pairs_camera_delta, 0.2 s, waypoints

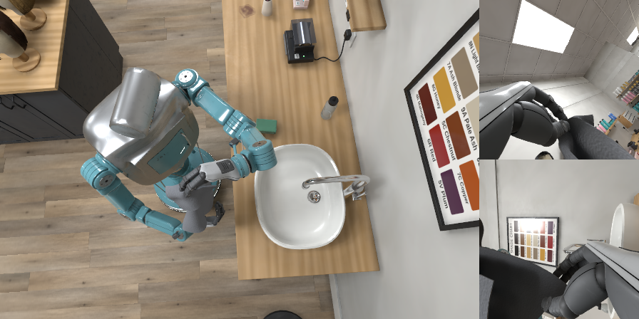R -109 171 1150, 15 -85 -50, 95 26 -16, 31, tips 15 24 125, 21 70 126, 4 70 126. L -136 80 790, -75 60 29, 44 11 89, 0, tips 19 -49 121, 22 -61 123, 4 -45 125. Camera 2260, -4 -30 -95

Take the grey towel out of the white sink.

R: grip=-10 thumb thumb_x=+0 thumb_y=+5 thumb_z=+0 index index_x=+0 index_y=-6 index_z=+0 middle middle_x=+0 middle_y=-6 middle_z=+0 | L: position x=+0 y=+0 z=+0 thumb thumb_x=+1 thumb_y=-26 thumb_z=-16 index index_x=-1 index_y=+14 index_z=-6 middle middle_x=+1 middle_y=+11 middle_z=-7
